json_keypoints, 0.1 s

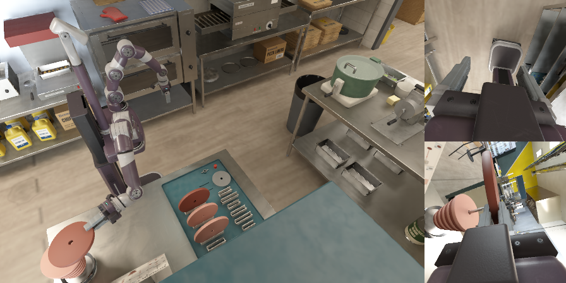R -224 -688 394, -95 -31 -9, -14 14 98, 16. L 396 186 229, 0 0 -100, 0 -100 0, 94. Base. Camera 35 -1292 1398, 30 60 -75, 89 -45 0
{"right": {"points": [-110.3, -650.6, 404.1, -221.6, -690.1, 376.1, -226.4, -685.1, 411.2]}, "left": {"points": [396.6, 185.8, 349.3, 396.4, 128.9, 229.3, 396.4, 242.9, 229.3]}, "base": [0.0, 0.0, 0.000]}

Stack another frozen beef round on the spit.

{"right": {"points": [-159.4, -644.7, 401.6, -275.4, -673.9, 387.9, -276.4, -672.4, 407.8]}, "left": {"points": [396.8, 186.1, 349.2, 396.5, 129.2, 229.1, 396.5, 243.2, 229.3]}, "base": [-0.2, 0.0, 0.000]}
